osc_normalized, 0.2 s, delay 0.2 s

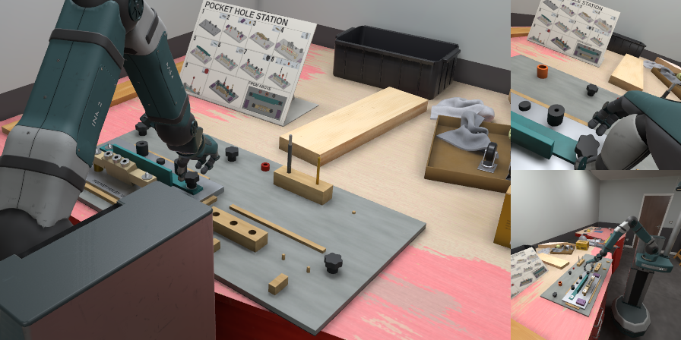R 332 -543 80, 39 -3 -92, -6 -100 0, 43, tips 15 18 124, 24 76 126, 6 76 125. Base. Camera -537 294 779, 55 -67 -50, -77 -64 1

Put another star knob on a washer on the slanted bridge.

[-0.288, 0.010, 0.000, -0.010, 0.084, -0.026, 0.05, 0.000, 0.000, 0.000, 0.000, 0.000, 0.000, 0.000, 0.000, 0.000, 0.000, 0.000, 0.000]
